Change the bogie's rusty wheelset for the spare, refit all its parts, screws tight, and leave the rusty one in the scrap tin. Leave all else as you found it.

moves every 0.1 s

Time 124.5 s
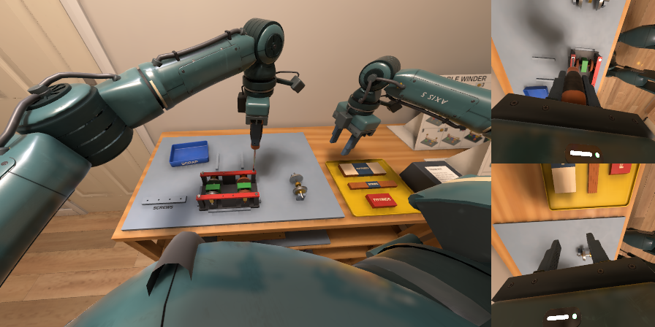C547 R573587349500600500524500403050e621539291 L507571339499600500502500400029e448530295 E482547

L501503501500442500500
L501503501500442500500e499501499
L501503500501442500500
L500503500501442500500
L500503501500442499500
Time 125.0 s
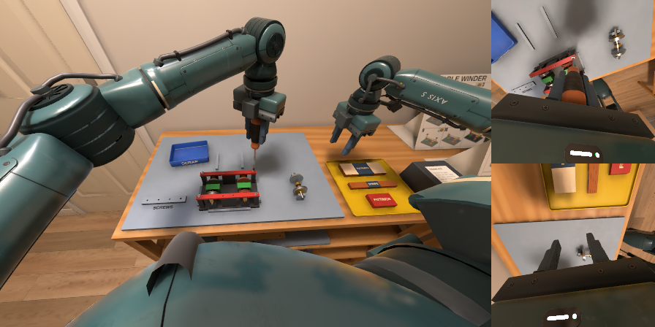C547 R573587349500600500524500403050e620539291 L507570339499600500589501454029e448530295 E482547

L500503501500442499500e499500501
L501503501500442500500
L501503501501442500500
L501503501501442500500
L500503501501442500500
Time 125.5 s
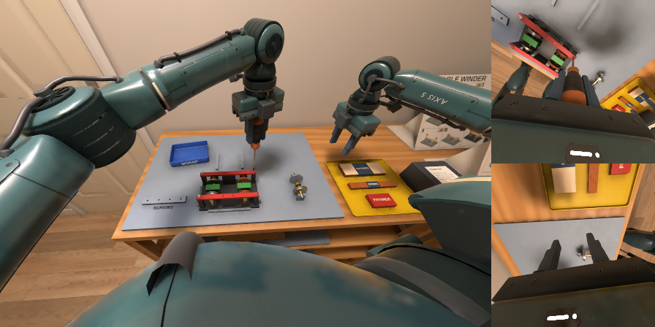C547 R573587349500600500524500403050e620539291 L507571339500600500583501556029e448531295 E482547

L500503501501442500500e498500500
L500503501501443500500
L500502501500447500500
L500498501500466500500e500496500
L500495500501491500500
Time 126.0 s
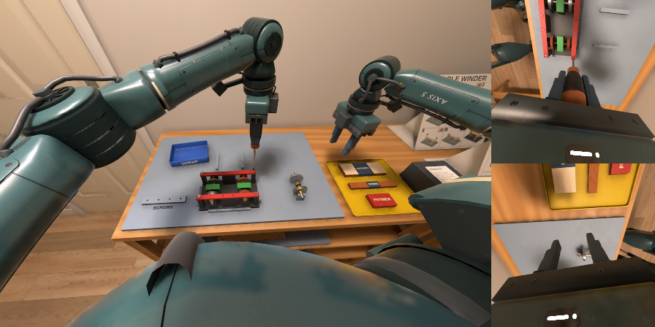C547 R573587349500600500524500403050e620539291 L507570339500600499506501600029e448530295 E482547

L500494500501521500500e499489499
L501497500500544500500e501493499
L501499501500554500500
L501500500499556499500
L500500499499557500500e501499500
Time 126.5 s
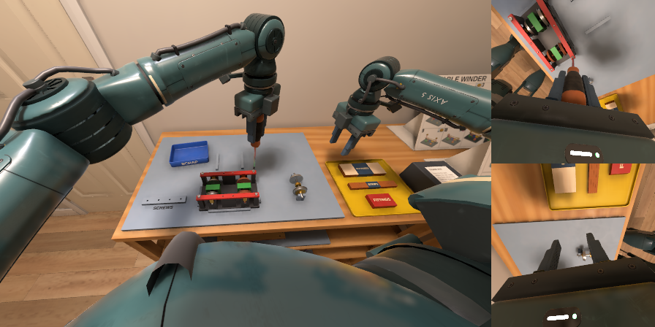C547 R573587349500600500524500403050e620539291 L507569339500600500572500569029e448528295 E482547

L500500499500557500500
L500500500500557499500
L500500500500557499500
L500500500500556500500e501499500
L500500499500556500500
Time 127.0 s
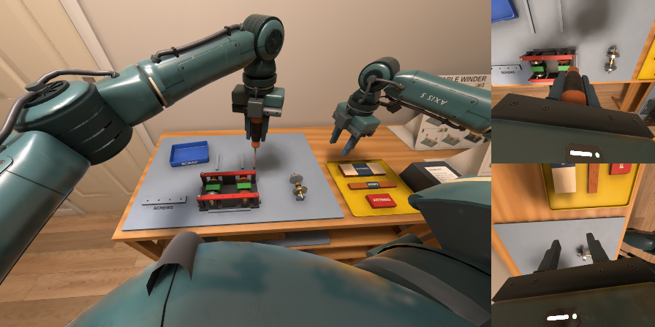C547 R573587349500600500524500403050e621539291 L507569339500600500595500470029e448528295 E482547

L500500500500557500500
L500500500500557500500e499497499
L500500499500557500500
L499500500500557500500
L499500500500556500500
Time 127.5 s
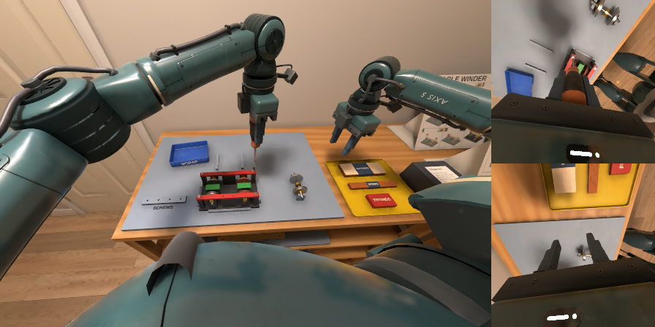C547 R573587349500600500524500403050e620539291 L507569339500600500519500402029e448528295 E482547

L500500500500556500500
L500500500500557500500e500497500
L500500500500557500500
L499499500500557499500
L499500500499556499500
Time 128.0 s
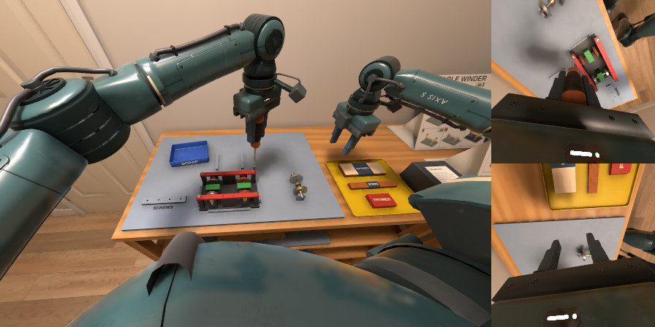C547 R573587349500600500524500403050e620539291 L507569339500600500423500437029e447528295 E482547

L499500501500556500500
L500501500500553500500e500498500
L501504500500533500500
L500506500500512500500
L500505500
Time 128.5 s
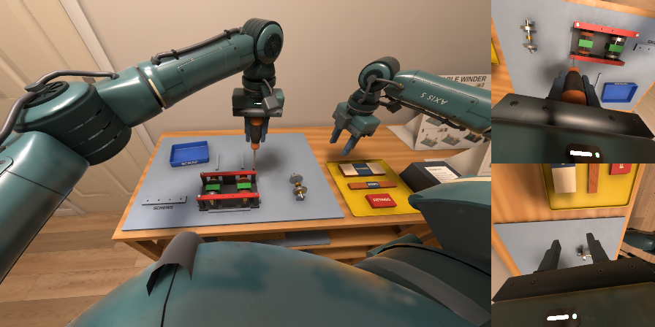C547 R573587349500600500524500403050e620539291 L507571339500600500400500503029e447529295 E482547

hold
hold
L500503500500476500500
L500503500500453500500
L500503500500445500500
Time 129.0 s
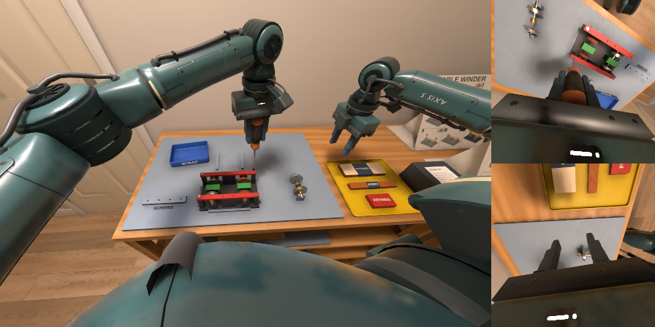C547 R573587349500600500524500403050e621539291 L507571339500600500408500461029e447530295 E482547

L500503500500444500500e499498500
L501503500500443500500
L501502500500443500500
L501502500500443500500
L501502500500443500500
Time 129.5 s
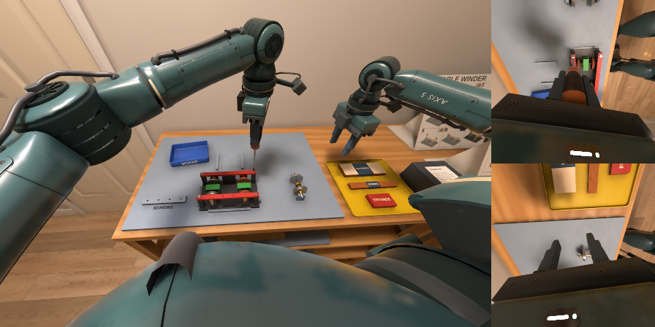C547 R573587349500600500524500403050e621539291 L507570339500600500488500401029e447529295 E482547

L501502500500444500500
L501502501500444500500e501500500
L501502501500443500500
L501502501500443500500
L500502500501444500500e498499500
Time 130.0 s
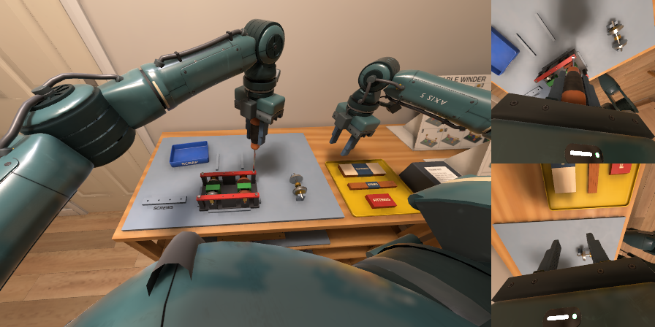C547 R573588349500600500524500403050e621539291 L507571339499600500580500440029e448530295 E482547

L500502500501444500500
L500502501501443500500
L500502501500443500500
L500502501500444500500e499499500
L500502501501444500500
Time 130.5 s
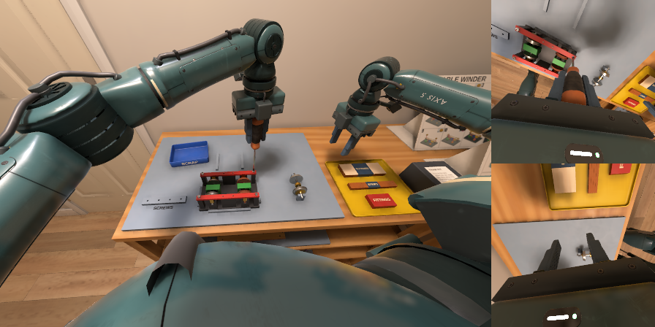C547 R573588349500600500524500403050e620539291 L507571339500600499592500539029e448529295 E482547

L500502501501444500500
L500502501501443500500
L500502501500443500500e499499500
L500502501500444500500
L500502500501444501500
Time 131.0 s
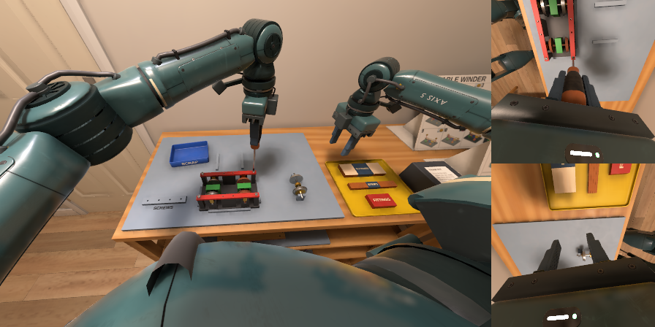C547 R573588349500600500524500403050e620539291 L507571340500600499512501599029e448529295 E482547

L500502500501447501500
L500502500500467500500
L500502501500488500500
hold
L500502500
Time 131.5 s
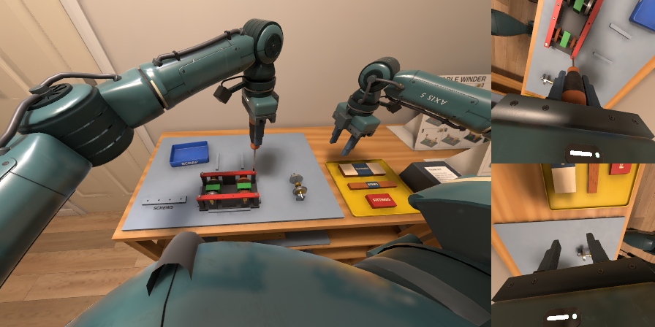C547 R573587349500600500524500403050e620539291 L507571339500600500472500596029e448530295 E482547

hold
L500501500
L500495500500501500500
L500489499500506500500
L500490496500524500500e498493499
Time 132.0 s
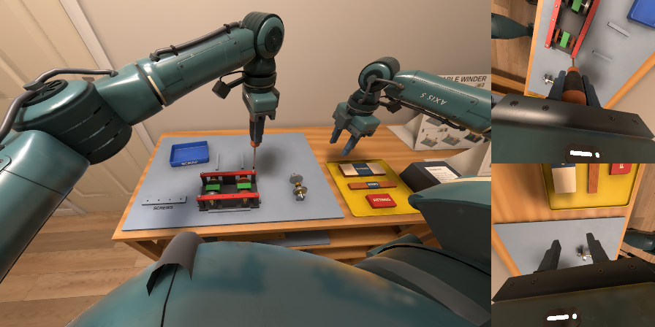C547 R573588349500600500524500403050e620539291 L507568339500600500481500598029e448529295 E482547

L500495494500542500500e496494499
L500498494500552500500
L500499493500555500500e495498500
L500500492500556500500e493492499
L500500492499557500500e495494499
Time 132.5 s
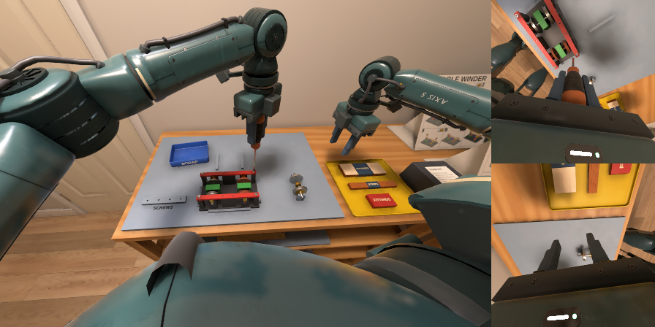C547 R573587349500600500524500403050e620539291 L507567335500600501572500569029e445525294 E482547

L501500493499557500500e497500500
L501500493500557500500e495503500
L500500492500557500500e495502500
L500499492499557500500e497500500
L501499492499557500500
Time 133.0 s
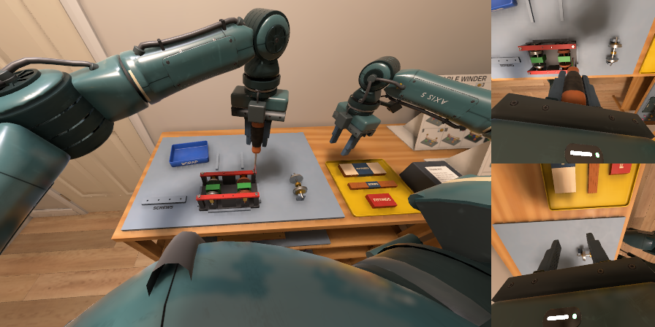C547 R573587349500600500524500403050e620539291 L508567331500600500595500469029e443526294 E482547

L501499493500557500500
L500500493500557499500e495499500
L500500492500556500500e493492498
L500500492500556500500e496493499
L501500492499557500500e496499499
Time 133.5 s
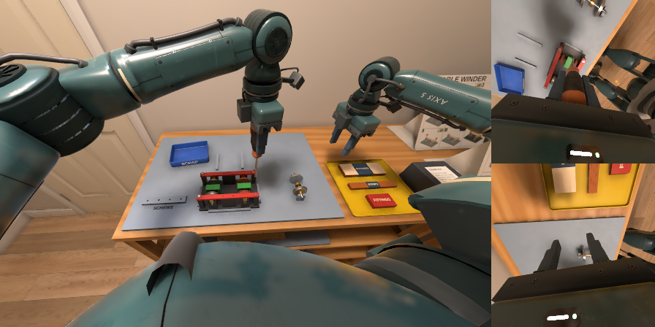C547 R573587349500600500524500403050e620539291 L508567327500600500519500402029e441525294 E482547

L501500493499557500500
L500500493500557500500
L500499492500557500500
L500499492500557500500e497501500
L501500493500557499500e495490498
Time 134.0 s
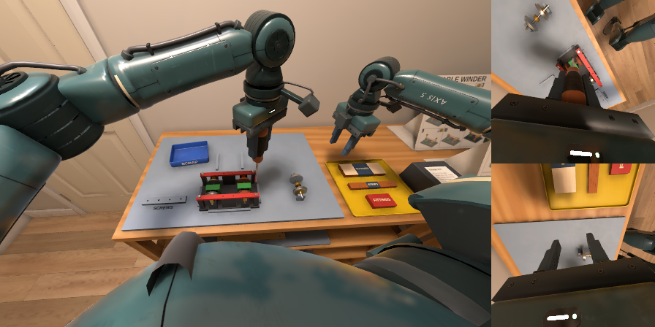C547 R573587349500600500524500403050e620539291 L508567322500600500422500437029e439526294 E482547

L501500493500556499500e495491498
L500499492500557500500e499498500
L500500492500557500500e499504501
L500501494500555500500e499505501
L500501494500550500500e500505501
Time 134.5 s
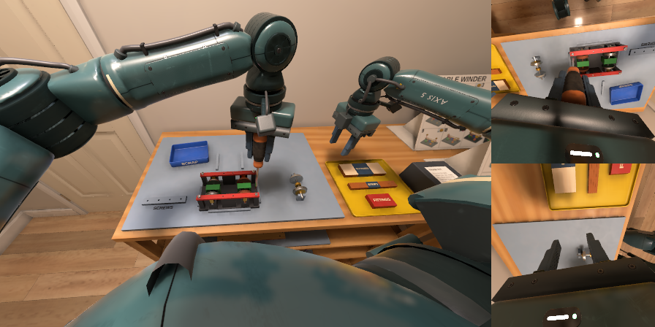C547 R573587349500600500524500403050e621539291 L508567319500600500407500536029e438525294 E482547

L500504495500536500500e500505501
L500506497500520500500e500505501
L500505499499508500500e499501500
hold
hold
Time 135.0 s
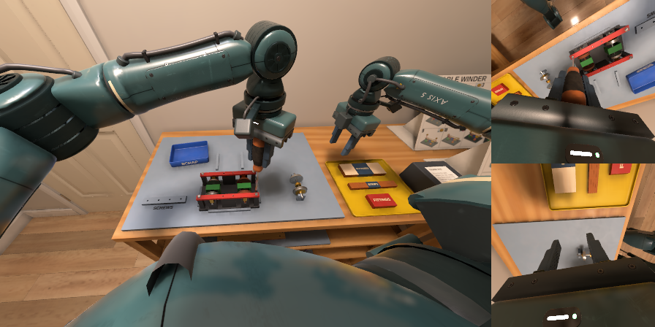C547 R573587349500600500524500403050e620539291 L508569318500600499420500560029e437527294 E482547

hold
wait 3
L501502500
L501504499
L501507499
L500508500
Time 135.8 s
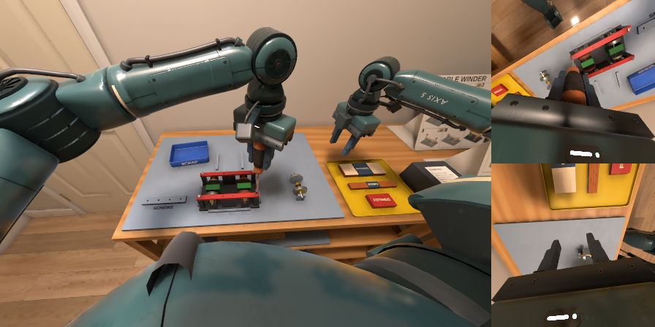C547 R573587349500600500524500403050e620539291 L509571317500600500420500560029e437528295 E482547

hold
L500504500
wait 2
L500504500500477500500
L500504500500454500500
L500504500500446500500
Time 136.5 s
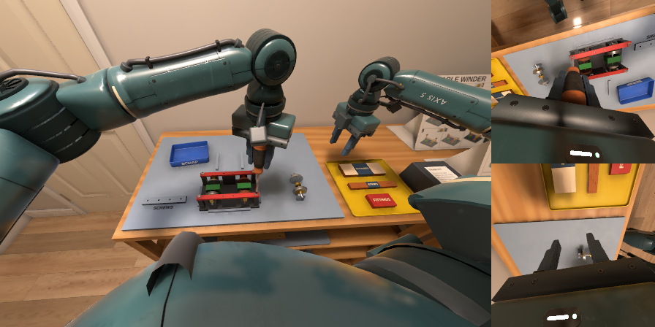C547 R573587349500600500524500403050e621539291 L509571317500600500405500530029e437528295 E482547

L500504500500445500500
L500502500500444500500e498494499
L500502500500444500500
L500502500500444501500
L501502500500445501500
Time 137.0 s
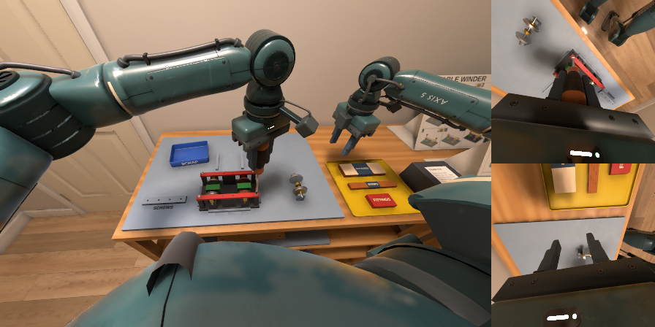C547 R573587349500600500524500403050e621539291 L508572317500600500426500433029e437526294 E482547

L500502500501444500500
L500502500501444500500e499494499
L500502500500445500500
L501502500500445500500
L501502500500444500500e501493499
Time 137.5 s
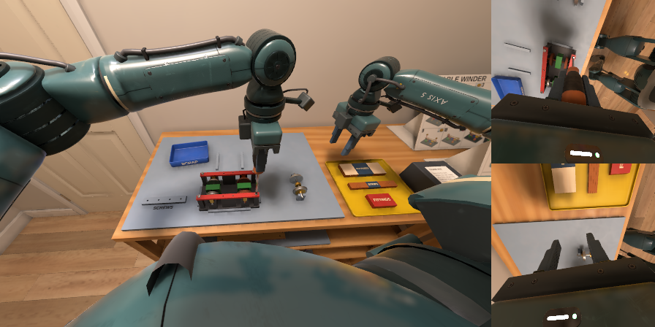C547 R573587349500600500524500403050e620539291 L508571317500600500519500402029e437524294 E482547

L501502500500444500500
L500502500501444500500
L500502500501445500500
L500502501500445500500e499493498
L501502501500444500500
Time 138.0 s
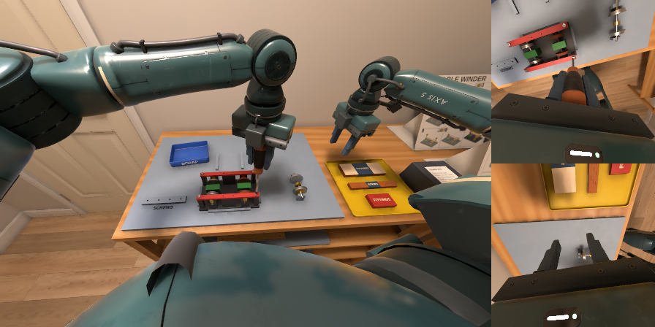C547 R573587349500600500524500403050e621539291 L508571317500600500594500467029e437520293 E482547

L501502500500444501500
L500502500501444501500e501491498
L500502500501445500500
L500502500501445500500
L500502501500444500500e501490497
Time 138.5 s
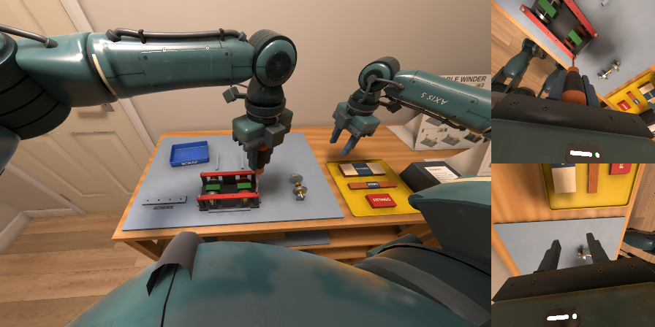C547 R573587349500600500524500403050e621539291 L509572317500600500576500565029e437516292 E482547

L500501501500448500500
L500497500501468500500
L500494500501492500500
L500494500500521500500
L500497500500545500500
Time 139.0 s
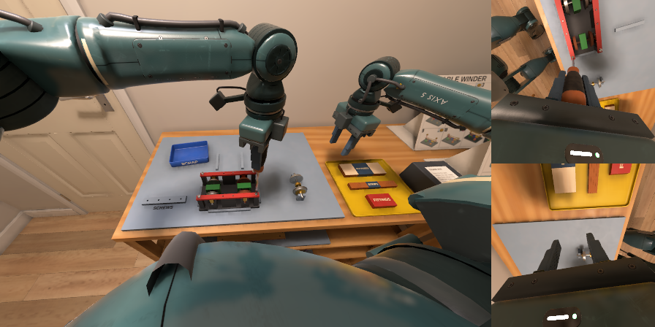C547 R573587349500600500524500403050e620539291 L508570317500600500549500587029e437513291 E482547

L500500500500555500500e499507502
L500501500500556500500
L500500500500556500500
L500500499500557500500
L500500500500557500500e501506502
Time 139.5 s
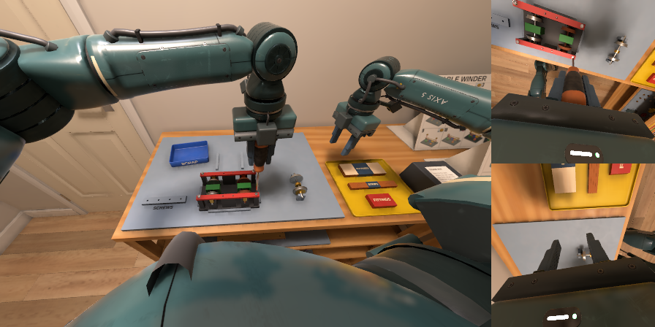C547 R573587349500600500524500403050e620539291 L508570317500600500600500500029e437518293 E482547

L500500500500557500500
L500500500500557500500
L500500500500557500500
L500500500500556500500e501504501
L500500500500556500500
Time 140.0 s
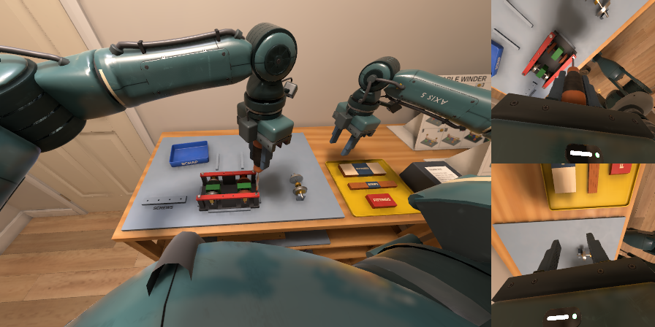C547 R573587349500600500524500403050e621539291 L508570317500600500548500412029e437522293 E482547

L500500500500557500500
L500500500500557500500
L500500500500557500500e502503501
L500500500500557500500
L500500500500556500500
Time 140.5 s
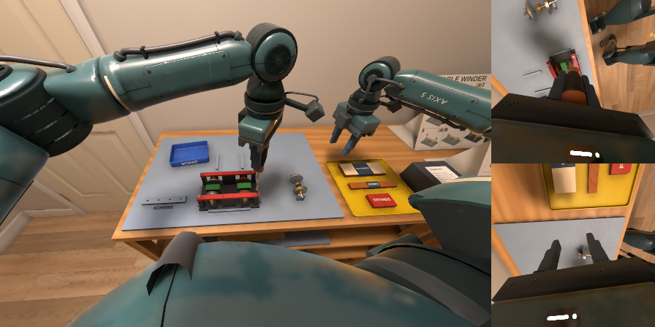C547 R573587349500600500524500403050e620539291 L508570317500600500446500416029e437525294 E482547

L500500500500556500500
L500500500500557500500e499502500
L500500500500557500500
L500500500500557500500
L500501500499553500500
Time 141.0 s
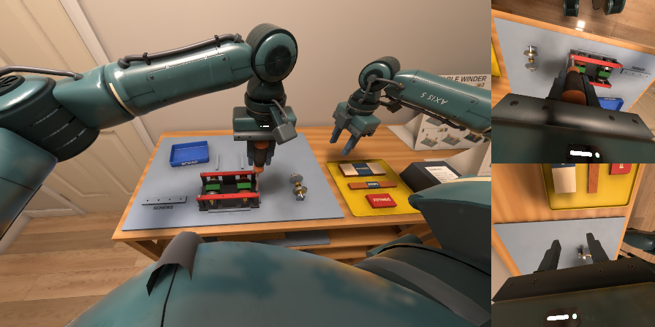C547 R573587349500600500524500403050e620539291 L508570317500600500400500507029e437528295 E482547

L500504500499533500500
L500506500500512500500
L500505500
hold
hold
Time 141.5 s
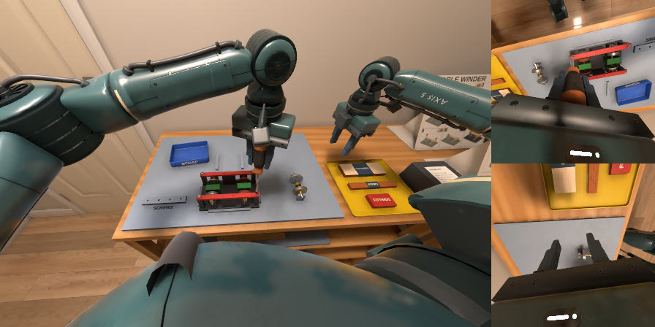C547 R573587349500600500524500403050e620539291 L509571317500600500407500536029e438529295 E482547

L500502501500476500500e498495499
L500502500500452500500
L500502500500443500500
L500502500500442500500
L500502500500442500500
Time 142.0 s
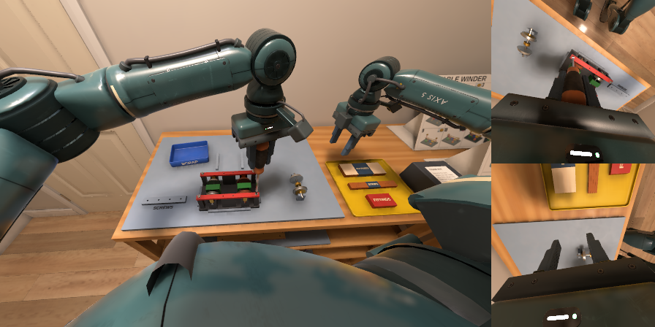C547 R573587349500600500524500403050e620539291 L508571317500600500413500451029e437528295 E482547

L500502500500442500500e498494499
L500502500500442500500
L500502500500442500500
L501502500500442501500
L501502500500442500500e500494499
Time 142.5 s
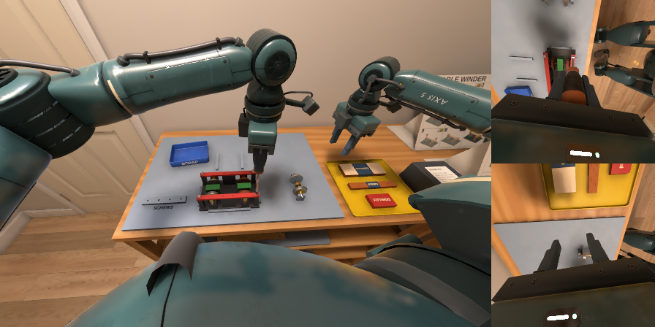C547 R573587349500600500524500403050e621539291 L509571317500600500501500400029e437526294 E482547

L500502500501442500500
L500502500500442500500
L500502501500442500500
L500502501500442500500e500493499
L500502500501442500500
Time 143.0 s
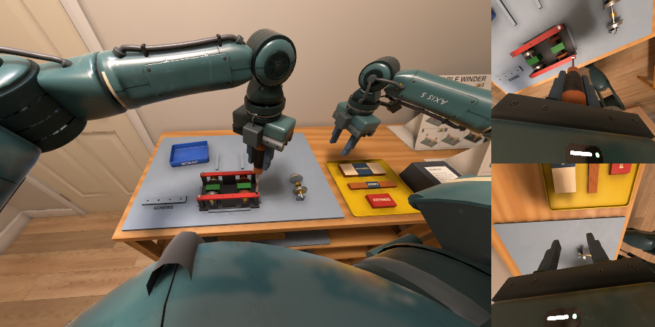C547 R573587349500600500524500403050e620539291 L508572317500600500588500453029e437522294 E482547

L500502500501442501500
L501502501500442501500e502492498
L500502501500442500500
L500502500501442500500
L500502500501442500500
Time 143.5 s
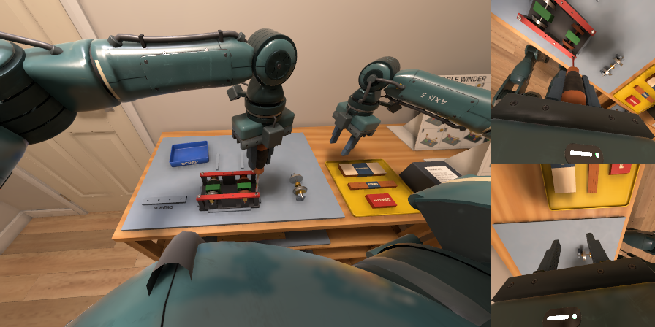C547 R573587349500600500524500403050e621539291 L509571317500600500584500555029e437518293 E482547

L500502501500442500500e501489497
L500502501500446500500
L500498500500466501500
L500495500501491501500
L500495500500521500500
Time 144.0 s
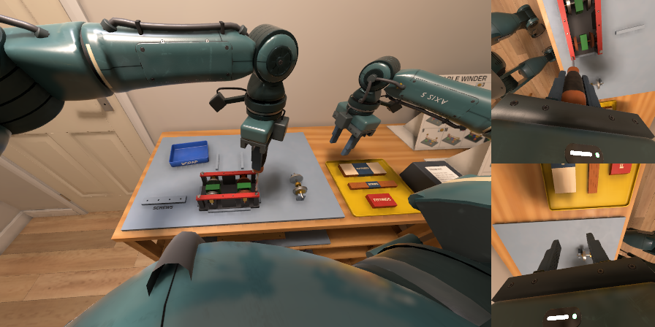C547 R573587349500600500524500403050e620539291 L508570317499600500542500591029e437514291 E482547

L500497500500545499500
L500499500500554500500
L500500500500556500500e500506502
L501500500500557500500
L500500500500557500500
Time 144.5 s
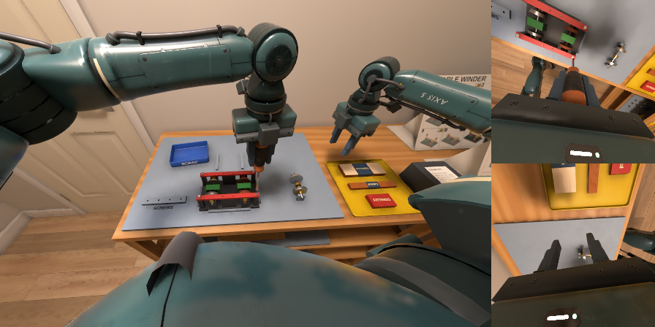C547 R573587349500600500524500403050e620539291 L509570317500600500599500511029e437518293 E482547

L500501500499557500500
L500500500499556500500e500505501
L500500500500556500500
L500500500500557500500
L500500500500557500500
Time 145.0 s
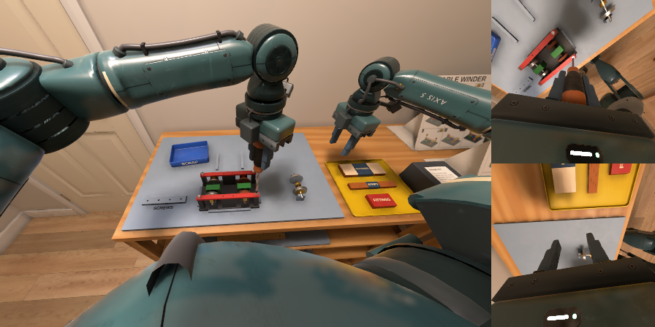C547 R573587349500600500524500403050e621539291 L509570317500600500557500418029e437523294 E482547

L500500500500557499500e500505501
L500500500500557500500
L499500500500556500500
L500500500500556500500e501504501
L500500500500557500500
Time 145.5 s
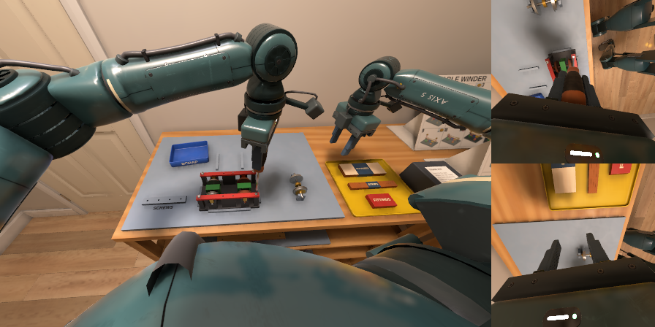C547 R573587349500600500524500403050e621539291 L508570317500600500456500410029e437526294 E482547

L500500500500557500500
L500500500500557500500e500501500
L500500500500557500500
L500500500499557500500
L500500500499556500500
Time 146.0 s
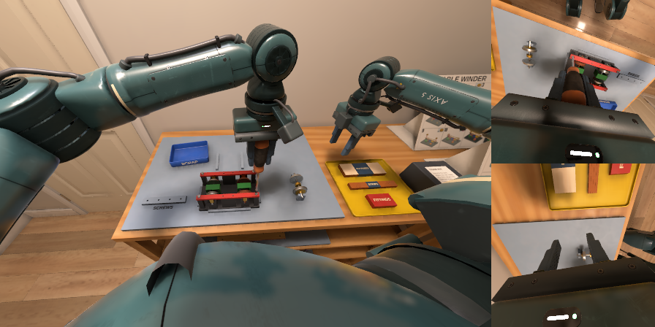C547 R573587349500600500524500403050e620539291 L508570317500600500400500496029e438528295 E482547

L500500500500552499500
L500503500500533499500e498501500
L500507500500512500500
L500505500
hold
hold
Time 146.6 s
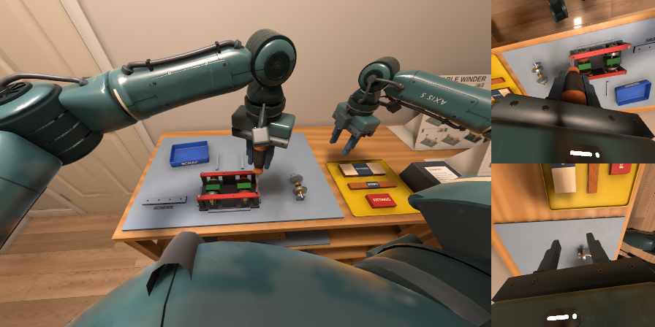C547 R573587349500600500524500403050e620539291 L508571317500600500407500536029e437529295 E482547

L500503501500476500500
L500503500500452500500
L500503500500443500500
L500503500500443500500e498495499
L500503500500442500500
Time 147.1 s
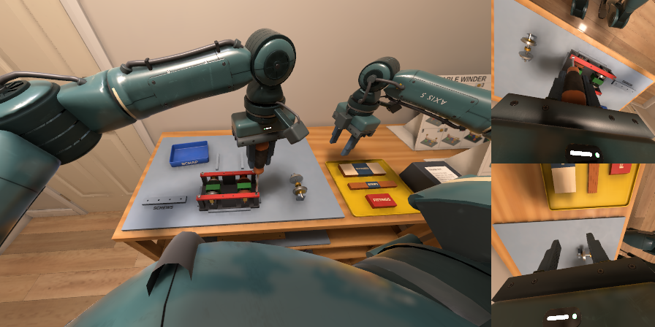C547 R573587349500600500524500403050e621539291 L508571317500600500408500461029e437528295 E482547

L500503500500442501500
L500503500500442501500
L500503500500442500500
L500503500500442500500e498495499
L500503500500442500500
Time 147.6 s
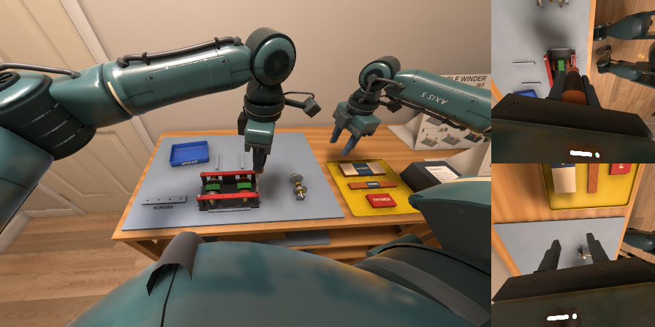C547 R573587349500600500524500403050e621539291 L508571317500600500490500400029e437526294 E482547

L501503500500442501500
L501502501500442501500
L500502501500442500500
L500502500501442500500e499494499
L500502500501443500500
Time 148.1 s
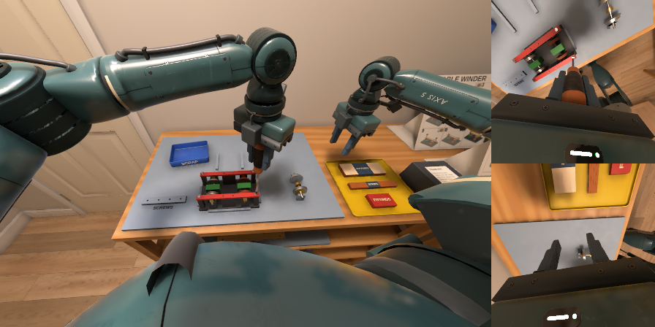C547 R573587349500600500524500403050e621539291 L508571317500600500583500444029e437523294 E482547

L500502500501443500500
L500502501500442500500e501493499
L500502501500442500500
L500502500501442501500
L500502500501442501500e501491498
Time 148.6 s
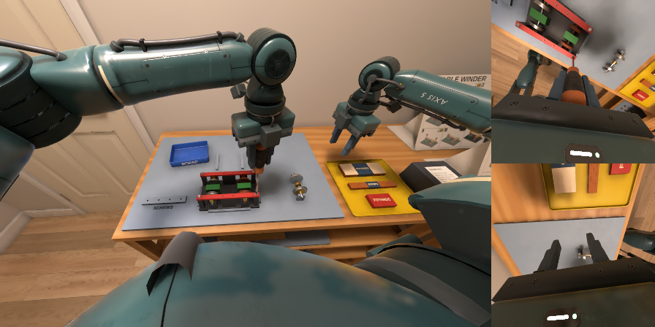C547 R573587349500600500524500403050e620539291 L508571317500600500589500545029e437520293 E482547

L500502501500442501500
L500501501500446500500
L500498500501466500500
L500494500501491500500
L500494500500521500500
